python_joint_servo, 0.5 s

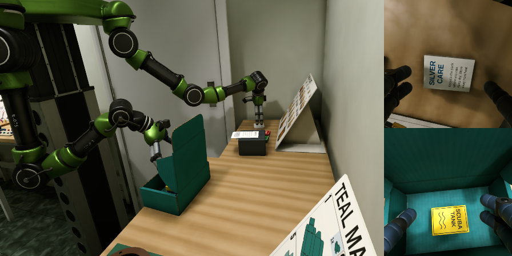R joints -36 -13 135 14 -75 115, 427 -4 912, 58 -4 -81, -1 -100 4, 80, tips 0 -49 146, 12 48 147, -12 48 146. L joints 41 39 60 -36 -83 -114, 519 688 845, 0 -2 -100, -31 95 -2, 91, tips 0 55 146, 12 -54 147, -12 -53 147. Torso joints 577. Base. Camera 857 -548 1247, -51 80 -31, 86 50 -13
right.servo_j([-0.620, -0.220, 2.359, 0.248, -1.303, 2.002])
right.gripper.move(0.080)
right.move_thumb(0.000, -0.049, 0.146)
right.move_index(0.012, 0.048, 0.147)
right.move_middle(-0.012, 0.048, 0.146)
left.servo_j([0.719, 0.688, 1.045, -0.623, -1.453, -1.997])
left.gripper.move(0.091)
left.move_thumb(0.000, 0.055, 0.146)
left.move_index(0.012, -0.054, 0.147)
left.move_middle(-0.012, -0.053, 0.147)
torso.move(0.577)
base.move(0.000, 0.000, 0.000)

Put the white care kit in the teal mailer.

right.gripper.move(0.081)
right.move_index(0.012, 0.049, 0.147)
left.servo_j([0.720, 0.683, 1.021, -0.625, -1.428, -1.980])
left.gripper.move(0.092)
